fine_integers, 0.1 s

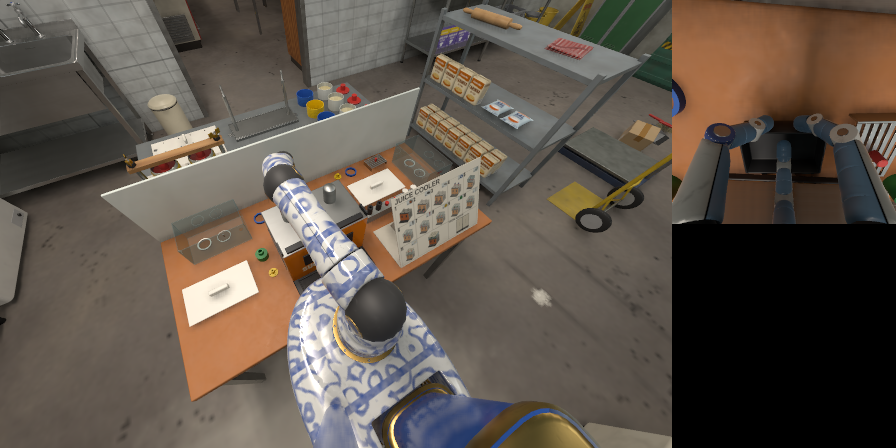R 661 -43 34, -1 0 -100, -44 -90 0, 28, tips 0 -22 147, 19 11 146, -19 11 146. Base. Camera 1 116 878, 47 -27 -84, -49 -87 0
66089,-4287,3362,30588,-7098,-79,2762,0,-2223,14675,1856,1074,14648,-1891,1076,14618,0,0,0

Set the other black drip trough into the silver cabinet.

66081,-4367,2502,30601,-7095,-12,2763,0,-2224,14671,1854,1069,14653,-1843,1100,14622,4,-11,0
